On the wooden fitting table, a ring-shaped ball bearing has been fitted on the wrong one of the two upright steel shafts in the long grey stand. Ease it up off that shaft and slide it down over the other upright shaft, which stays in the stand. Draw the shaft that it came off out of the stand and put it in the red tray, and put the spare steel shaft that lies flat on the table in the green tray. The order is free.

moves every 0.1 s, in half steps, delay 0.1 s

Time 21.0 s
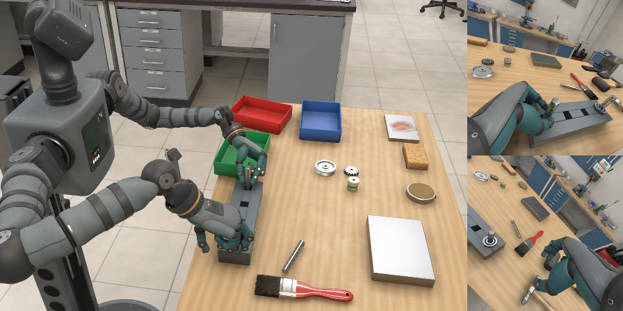C536 R494672412499600501600501508048t515515624i524578625m506579625r490540566l479539559e415633372 L511703505487558419401500516005t515472624i516446625m506457574r490460566l479461559e432690571

Li503515494m500500497r500500497
Lt502485496m500500497r500500497l501499497
Lt502484495i503516493m500500497r500500497
Lm500500497r500500497l500500498
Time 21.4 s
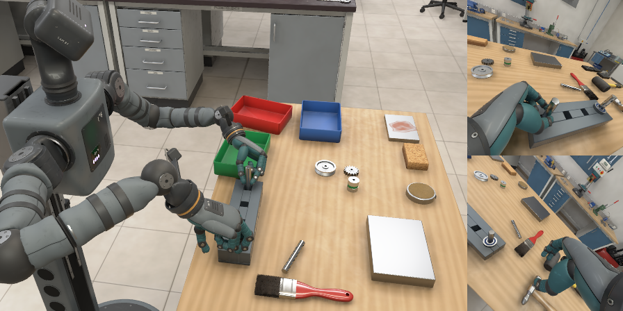C536 R494672412499600501600500508048t515515624i524578625m506579625r490540566l479539559e415633372 L511703505487558419401500516004t515470624i517446625m506456570r491460562l479461556e432690571

Li502517493m500500497r499500497l500500498
Lt502484495m500500497l500500498
L497498501m500500497r500499498l500499498
L497498503
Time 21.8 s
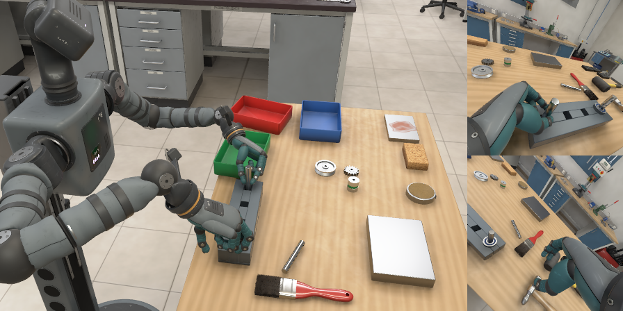C536 R494672412499600501600500508048t515515624i524578625m506579625r490540566l479539559e415633372 L511703505487557419401500516004t515470624i516446625m506456566r490460558l479460553e432690571

Lm500499498l500499499
Lr499499499l500499499
hold
hold
L497488501r500498499
